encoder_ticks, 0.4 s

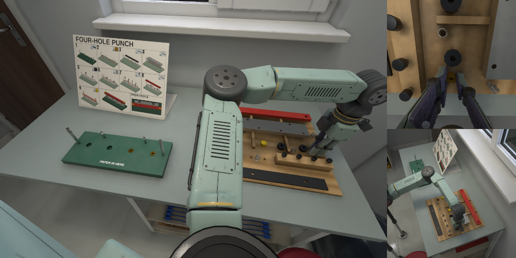R joints -25 103 91 92 77 89 7, 733 -200 29, 0 0 -100, 96 29 0, 16. Torso joints 555. Base. Camera 228 35 505, 62 30 -73, 43 -90 0
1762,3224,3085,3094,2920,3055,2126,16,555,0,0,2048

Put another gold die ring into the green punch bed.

1758,3238,3071,3092,2907,3068,2129,9,555,0,0,2048
